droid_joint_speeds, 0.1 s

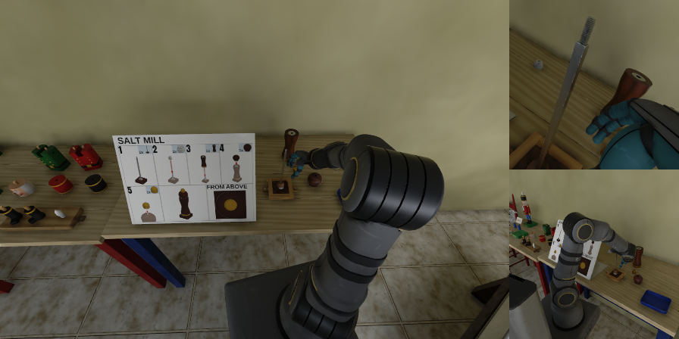R joints 41 12 12 121 61 30 -62, 472 -108 892, 6 35 -93, 98 -17 0, 42, tips 13 12 104, 20 67 105, 6 66 105. Torso joints 475. Base. Camera 16 140 1446, 65 -16 -74, -23 -97 0

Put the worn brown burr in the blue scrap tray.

[0.06, 0.26, 0.18, 0.19, 0.78, -0.15, -0.81, 0.57, 0.000, 0.055, -0.013, 0.000, -0.032, 0.003, 0.000, -0.046, -0.015, 0.000, 0.000, 0.000, 0.00]
